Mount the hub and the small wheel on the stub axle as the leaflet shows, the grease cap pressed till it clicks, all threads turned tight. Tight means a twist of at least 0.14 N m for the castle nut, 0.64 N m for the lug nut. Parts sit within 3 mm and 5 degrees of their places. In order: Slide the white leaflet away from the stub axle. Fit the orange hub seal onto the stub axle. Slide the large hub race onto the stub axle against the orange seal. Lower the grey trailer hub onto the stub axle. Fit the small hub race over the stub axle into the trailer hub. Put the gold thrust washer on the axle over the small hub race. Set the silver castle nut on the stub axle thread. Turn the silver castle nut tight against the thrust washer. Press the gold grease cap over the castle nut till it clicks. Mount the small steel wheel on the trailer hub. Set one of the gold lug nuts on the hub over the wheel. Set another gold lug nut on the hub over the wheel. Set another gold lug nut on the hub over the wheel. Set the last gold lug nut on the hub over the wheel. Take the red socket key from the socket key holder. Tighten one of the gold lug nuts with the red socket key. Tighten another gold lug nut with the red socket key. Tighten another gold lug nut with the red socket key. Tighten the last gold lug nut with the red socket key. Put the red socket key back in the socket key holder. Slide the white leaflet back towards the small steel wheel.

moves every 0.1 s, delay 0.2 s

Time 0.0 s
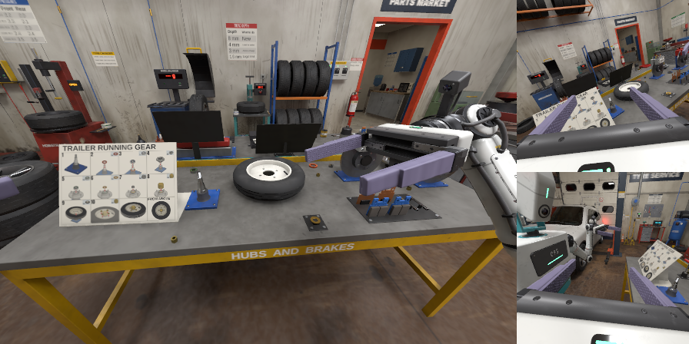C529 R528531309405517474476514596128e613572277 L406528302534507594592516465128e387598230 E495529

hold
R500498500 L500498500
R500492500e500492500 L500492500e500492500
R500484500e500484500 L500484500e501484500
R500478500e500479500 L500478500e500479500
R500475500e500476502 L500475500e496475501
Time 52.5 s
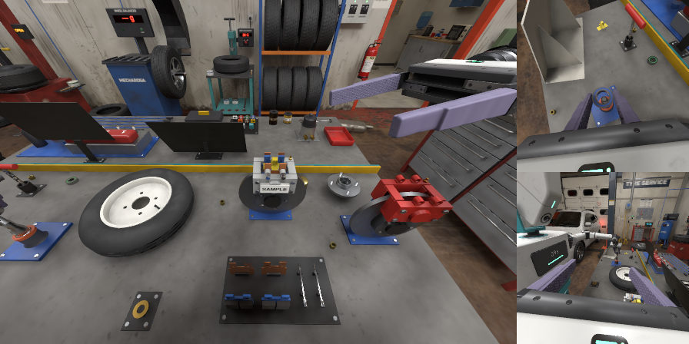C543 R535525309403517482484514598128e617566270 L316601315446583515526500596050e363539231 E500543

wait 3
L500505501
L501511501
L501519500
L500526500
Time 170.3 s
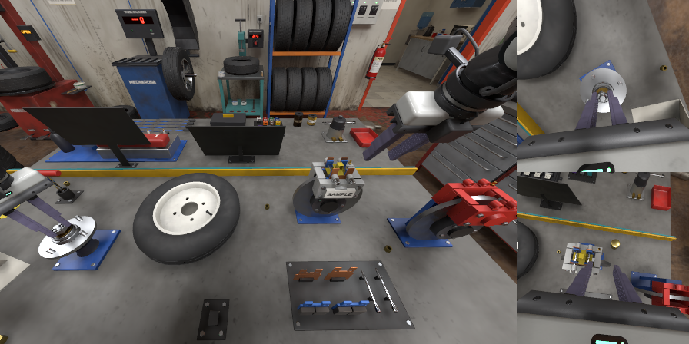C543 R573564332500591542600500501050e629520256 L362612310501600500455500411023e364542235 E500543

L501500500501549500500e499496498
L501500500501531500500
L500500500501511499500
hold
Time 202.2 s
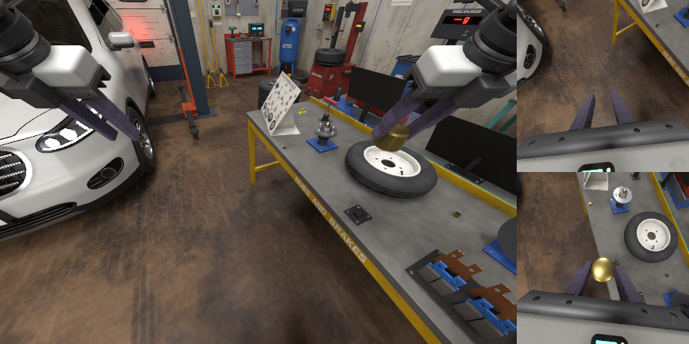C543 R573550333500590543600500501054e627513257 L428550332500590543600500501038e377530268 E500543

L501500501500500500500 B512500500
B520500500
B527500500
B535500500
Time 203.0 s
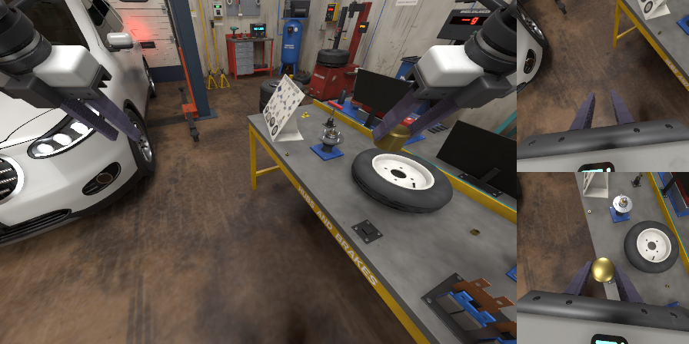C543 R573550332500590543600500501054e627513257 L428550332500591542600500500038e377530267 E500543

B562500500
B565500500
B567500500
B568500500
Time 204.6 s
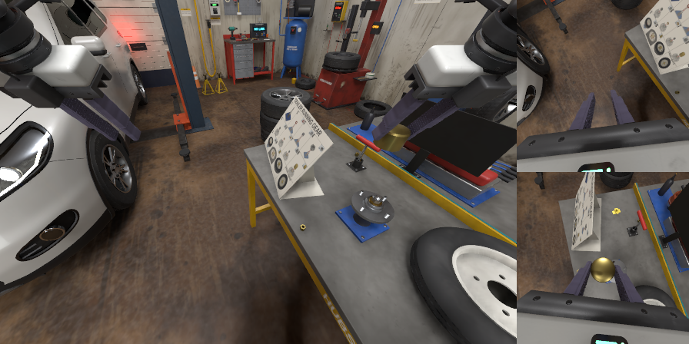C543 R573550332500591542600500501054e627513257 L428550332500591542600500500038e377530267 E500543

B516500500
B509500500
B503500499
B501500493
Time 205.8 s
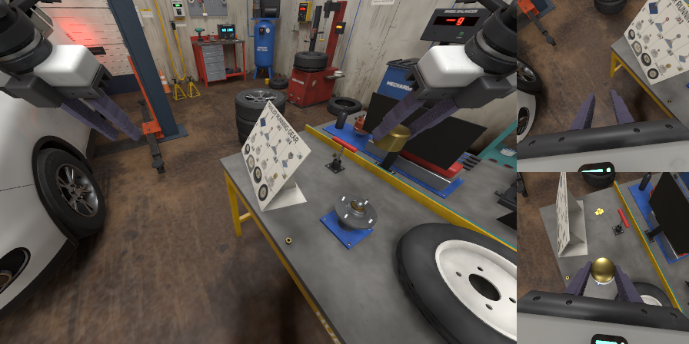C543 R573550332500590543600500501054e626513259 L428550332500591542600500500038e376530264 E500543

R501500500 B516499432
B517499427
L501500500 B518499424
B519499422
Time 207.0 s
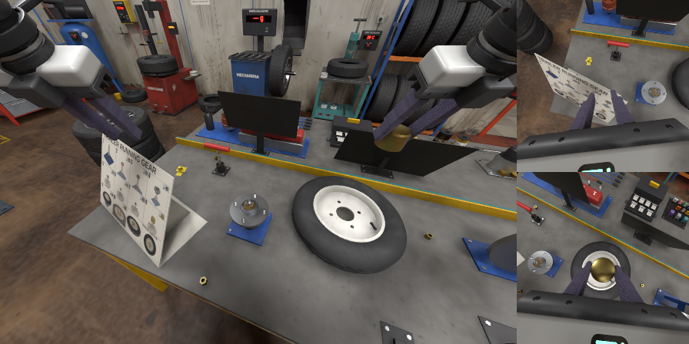C543 R574550332500590543600500501054e626514259 L429550332500591542600500500038e376530263 E500543

B514499438
B513499444
B512499449
R499500500 B511500456
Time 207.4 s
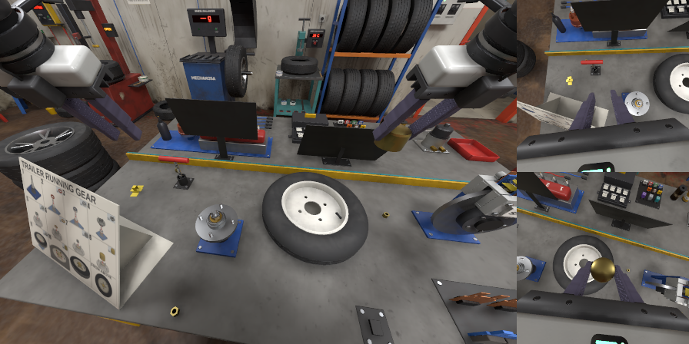C543 R574550332500590543600500501054e627514257 L429550332500591542600500500038e377530267 E500543

L499500499 B509500463
B507500471
B505500479
B503500487
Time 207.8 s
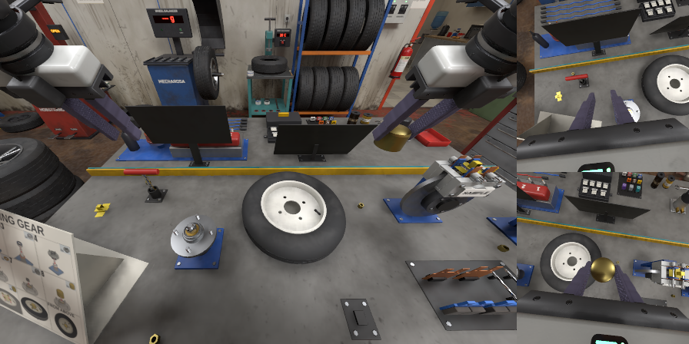C543 R573550332500590543600500501054e627513258 L428550332500591542600500500038e376530265 E500543

R499499501 L499500500
hold
R499500500
hold
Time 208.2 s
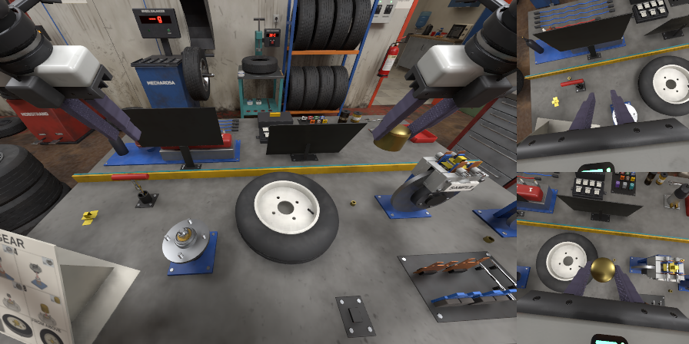C543 R573550332500590543600500501054e627513257 L428550332500591542600500500038e377530267 E500543

hold
hold
hold
R493502499500498500500
R485505497500495500500
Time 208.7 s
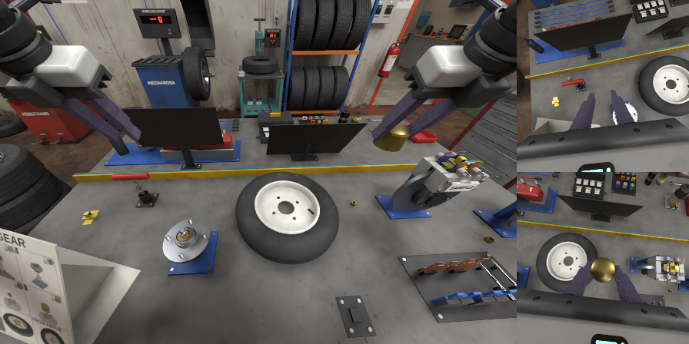C543 R573550333500590543600500501054e627513257 L428550332500591542600500500038e377530267 E500543

R472509495500491500500
R460513493500488500500
R452516491500485500500
R448517490500484501500e486495518
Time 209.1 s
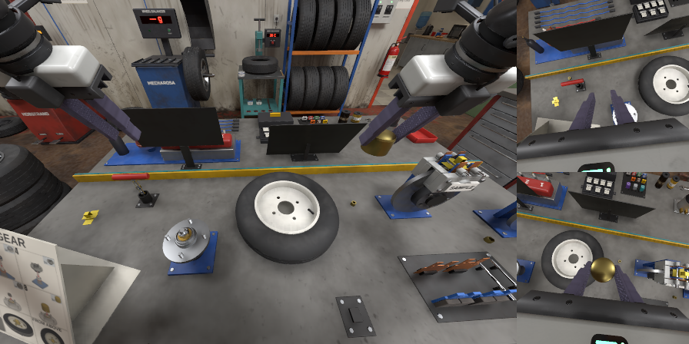C543 R564553331496590542599500510054e626513259 L428550332500591542600500500038e377530267 E500543

R446517490500483501500e483493520
R446518489500483500500
R447518489499483500500
R447517490499483501500
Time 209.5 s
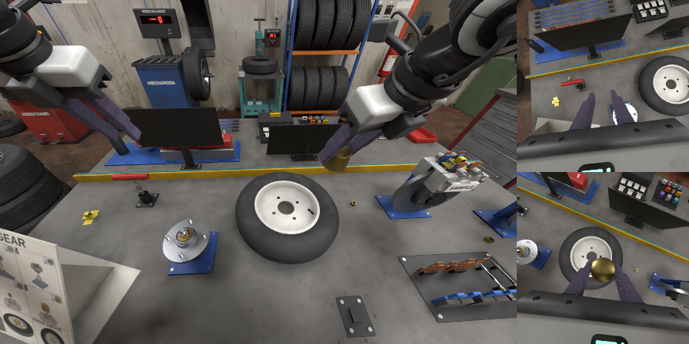C543 R538562326485591540593499538054e617510271 L428550332500591542600500500038e377530267 E500543

R447517490500484501500
R447517489501484501500e471500524
R447517489500483501500e468500523
R448516490500483501500e466502522
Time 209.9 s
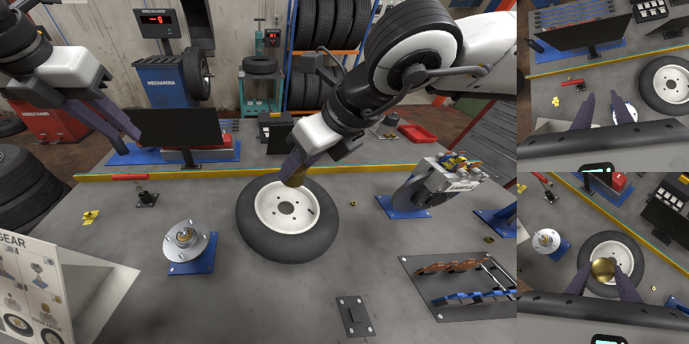C543 R517569322477591535582499557054e608510280 L428550332500591542600500500038e377530267 E500543

R448517489500484501500
R448517489500484501500
R448517489500483501500
R448517489500483500500
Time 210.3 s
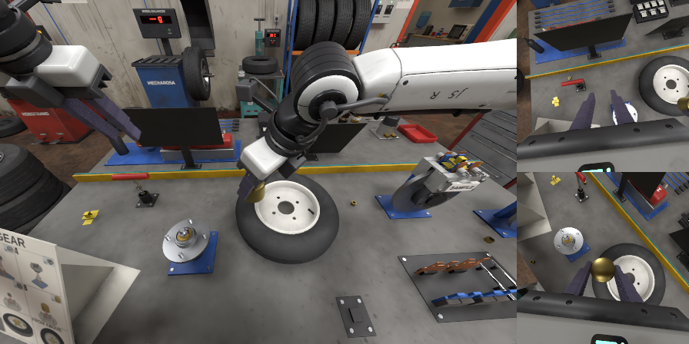C543 R491578316467591526563500578054e588512292 L428550332500591542600500500038e377530267 E500543

R447517489501483500500
R448517489501484501500
R449516489500484501500e457513507
R451517490500484501500
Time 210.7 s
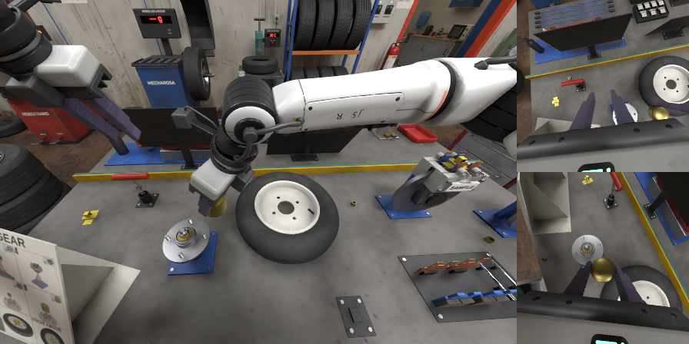C543 R470584312463591518543500590054e573516297 L428550332500591542600500500038e377530267 E500543

R460521492500487501500
R472524494500491501500
R486521498
R496516500501499500500
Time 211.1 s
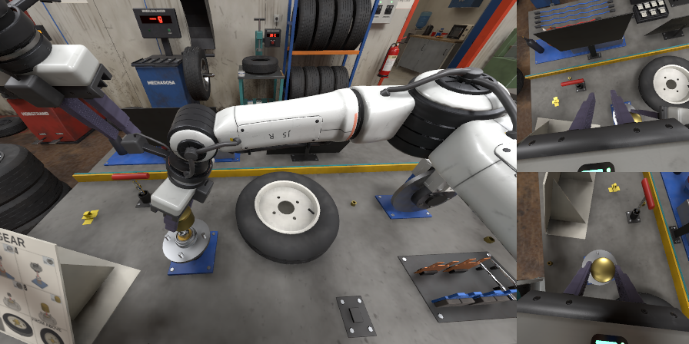C543 R451593307459591509523500597054e555523300 L428550332500591542600500500038e377530267 E500543

R500509500
hold
R501500500
hold
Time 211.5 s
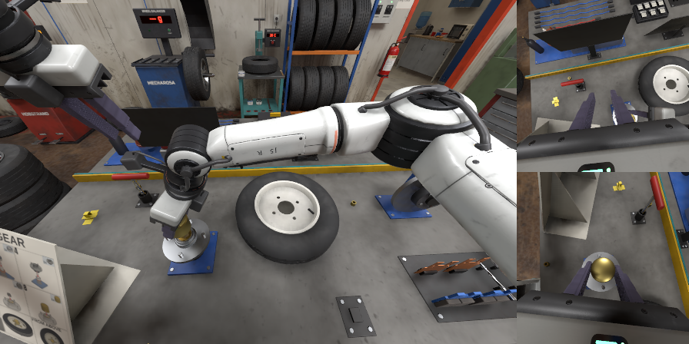C543 R449599307459591509521500598054e551528300 L428550332500591542600500500038e377530267 E500543

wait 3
R500505500
R501512500
R501519499
R500523499
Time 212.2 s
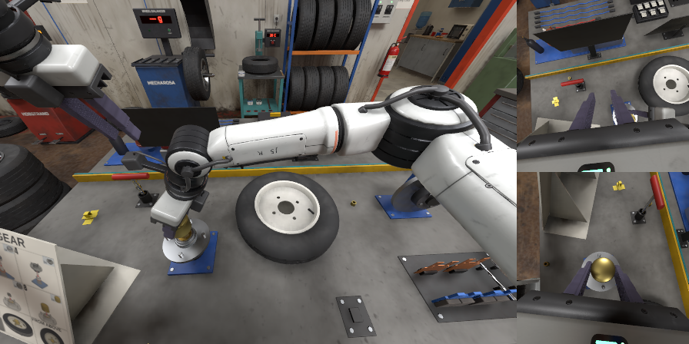C543 R449601307459591509521500598054e551529300 L428550332500591542600500500038e377530267 E500543

R499520500
R500514501
R501511500
R501512500
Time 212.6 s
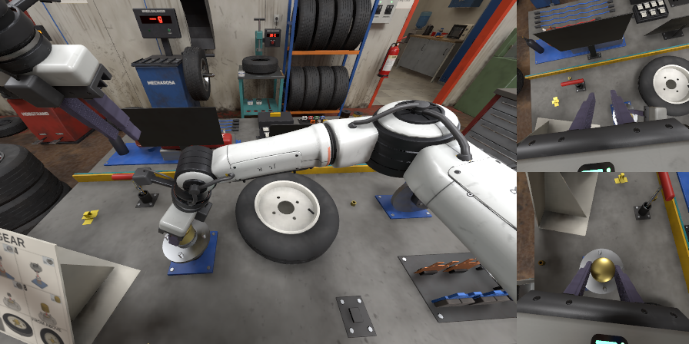C543 R449609307459591509521500598054e550533300 L428550332500591542600500500038e377530267 E500543

hold
R501512500
hold
hold
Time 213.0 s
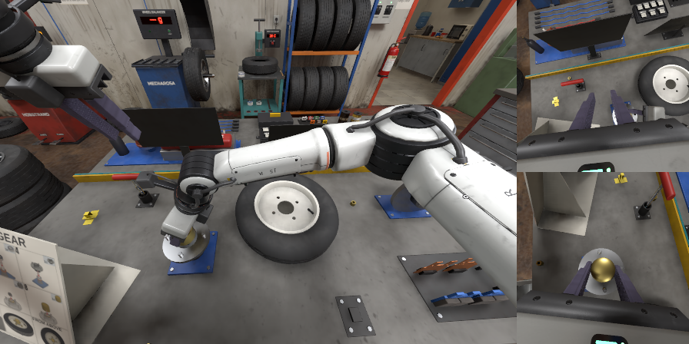C543 R448610307458590509521500598054e550534301 L428550332500591542600500500038e377530267 E500543

R501506500
R501501500499500499514
R501500500
hold
hold
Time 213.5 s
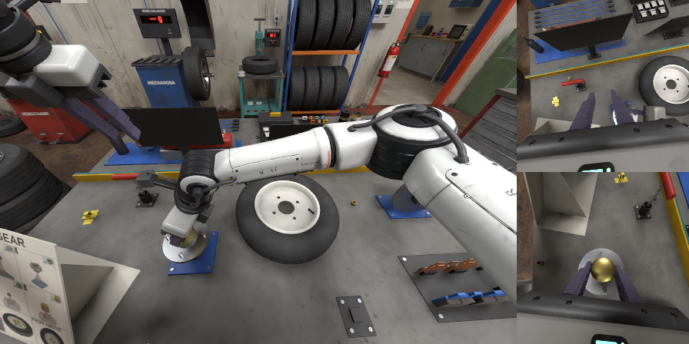C543 R449610307458590509521500598054e551533300 L428550332500591542600500500038e377530267 E500543

hold
hold
hold
hold
Le498494496
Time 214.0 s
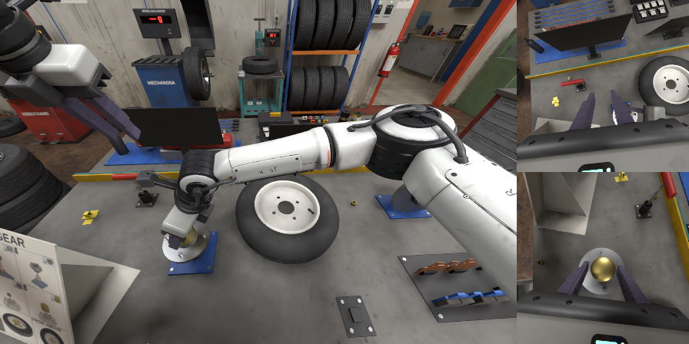C543 R449610307459591509521500598068e551534301 L428550332500591542600500500038e377530267 E500543

Le496488492
Le496484490
Le496484489
Le497484489
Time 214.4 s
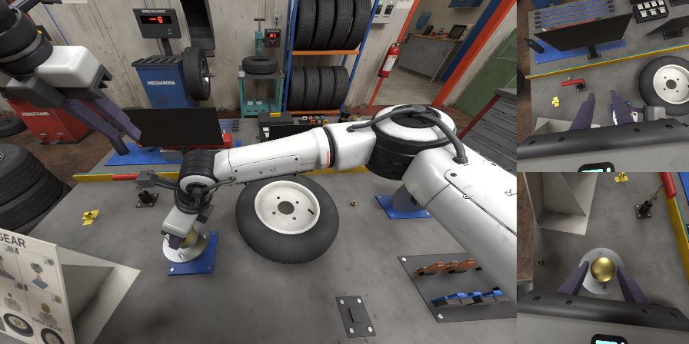C543 R449610307459591509521500598068e551534301 L428551332500591542600500500038e376528266 E500543

Le498484490
Le498485490
Le499484490
Le500483490
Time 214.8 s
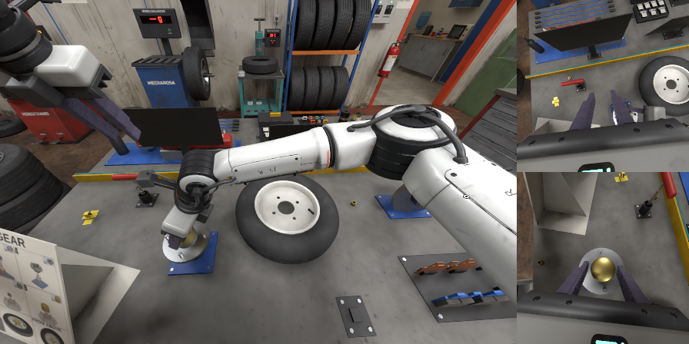C543 R449610307459591509521500598068e551534300 L428550332500591542600500500038e375519260 E500543

Le500483489
Le501484490
Le502485491
hold
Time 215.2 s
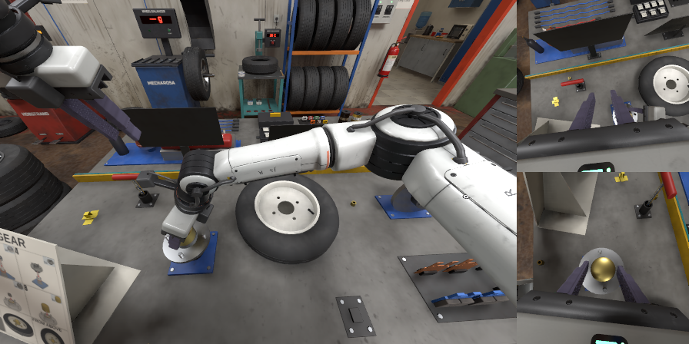C543 R449610307459591509521500598068e550534301 L428550332500591542600500501038e375513256 E500543

hold
hold
R499494500 L504505500499500499540
R501486499 L509511499498499497540
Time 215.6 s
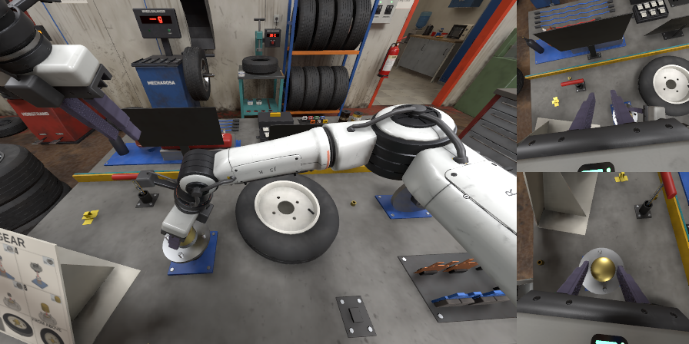C543 R449610307459591509521500598068e551533300 L428550332500591542600500500038e375509254 E500543

R509479498499502500500 L518520499496499495540e503499506
R520477498497504499540 L526529499495499493540
R536487496495507499540 L531535499494498491540
R548499494494510499540 L534540499493498490540
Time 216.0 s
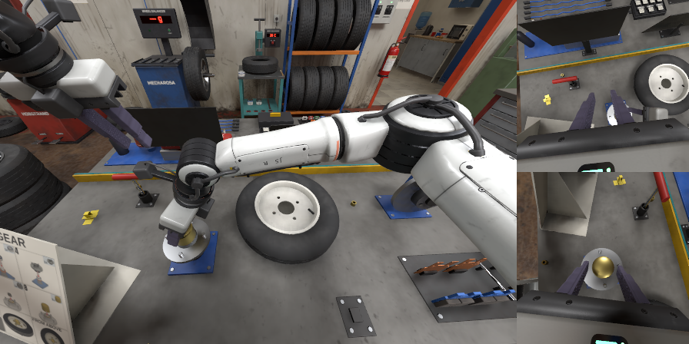C543 R453602306459591508524502597068e555529301 L436559332506592538600493502052e377510257 E500543

R552505493493511498540e546495497 L536540499493498490540
R553506494492510498540e546497494 L536540498493498490524
R554506496492510498540 L535539498493498490500
R554506497492511498540 L535539499494498489500
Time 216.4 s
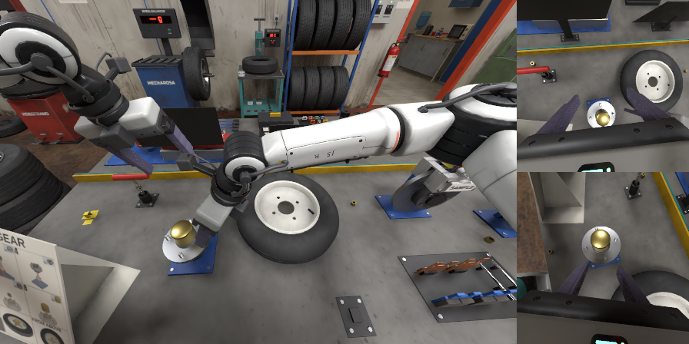C543 R472602304461592506537509593068e570527300 L449574331517594529598480506117e379513263 E500543

R553506500492511498536 L535539499494498489500
R553506502492511498500 L535539499494498489500e511514518
R553506505493511497500 L535539499494498489500
R552505508493510497500 L535538500495498489500
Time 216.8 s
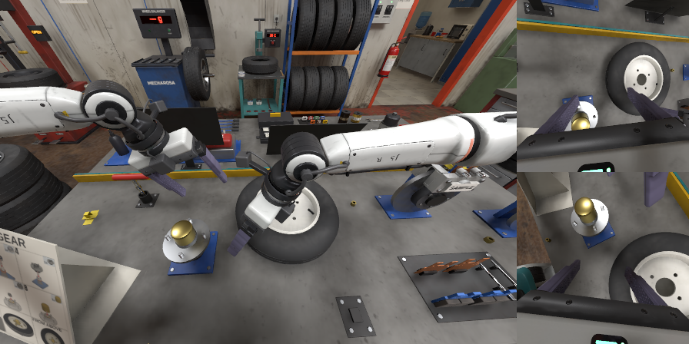C543 R496604303464593501552519583108e591528295 L465592331531593520593466512117e383519272 E500543

R550505513492510499500e534502476 L533537500495498489500
R549506517492511500500e532503475 L531535500495498490500
R547505521493511501500 L525531501497499494500
R545505525493511501500 L519527502
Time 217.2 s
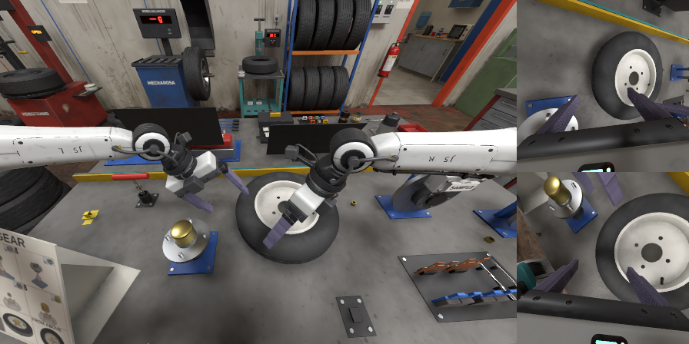C543 R519606308465594496565527571116e609530284 L480609331546588513586453519117e389527280 E500543

R543505528493511502500 L513521503
R541504531493511502500 L508514502
R539505534493512502500 L503507501
R537505536493512502500
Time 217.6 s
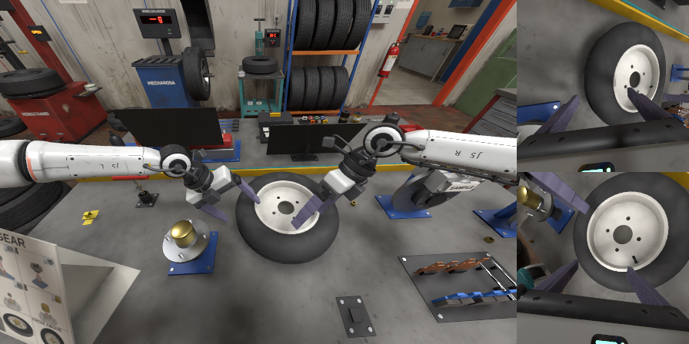C543 R541609321460591492576538553116e620535274 L488620331549587511584450520117e396535287 E500543

R536504537493511502500
R534504539493511502500
R532505539493511502500
R529507538494511501500
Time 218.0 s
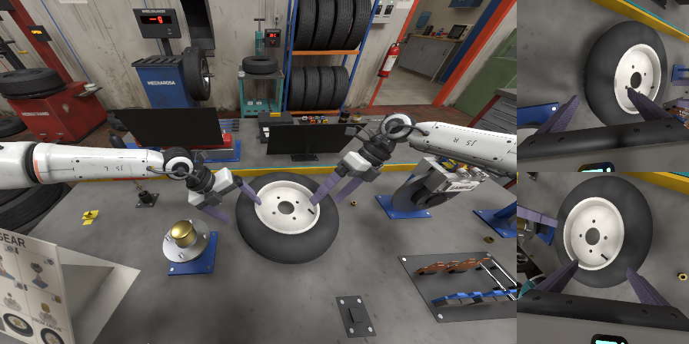C543 R555610335456589489581545537116e619537276 L488621331549587512584450520117e396535287 E500543

R516515527496508501500
R503522515498505500500
R496521506
R494515501
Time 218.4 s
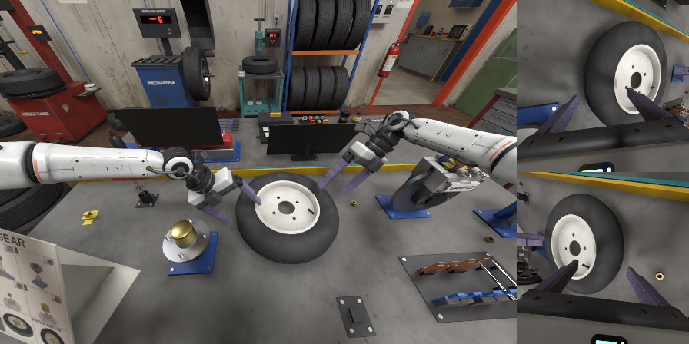C543 R564615348451586487584550522116e610542284 L488621331548587512584450520117e396535287 E500543

R496508500
hold
hold
hold
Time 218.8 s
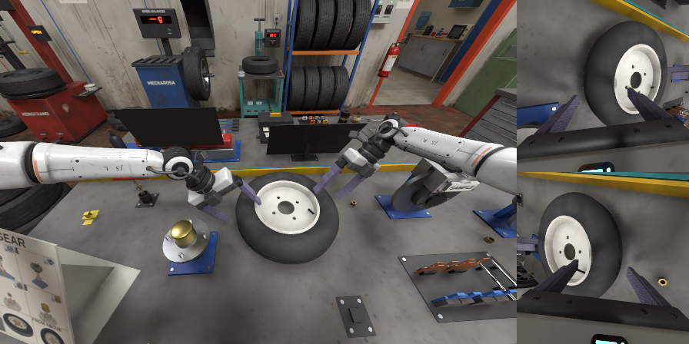C543 R563621349452587488584550521116e608545285 L488621331549587512584450520117e396535287 E500543

hold
R498503499 L502503501
R495508499 L504508501
R493513499 L507513501
R491517498 L509517502500499500500
R490518497500501501500 L510518503
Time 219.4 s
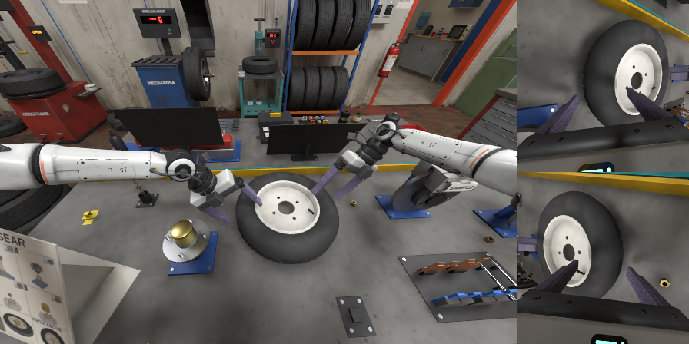C543 R561623349452587488584550521116e608546286 L489623332549587512584450520117e397536287 E500543

R489517498e496505503 L510517503
R491514498 L507514502
R494509499 L505510501
R498505499
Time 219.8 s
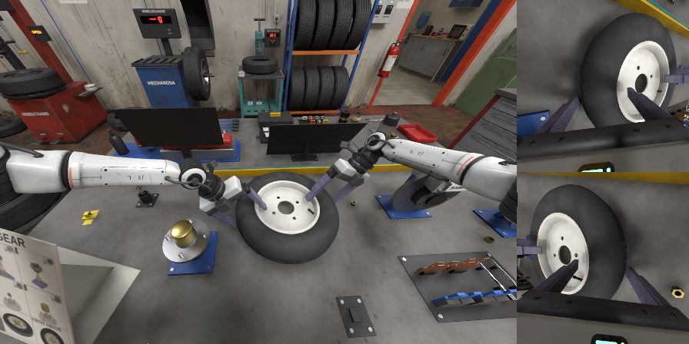C543 R557631348451586488584550520116e606549286 L494631333548587512584450521117e401540290 E500543

L501501500
hold
hold
hold
R500500500500500500460 L500500500500500500460
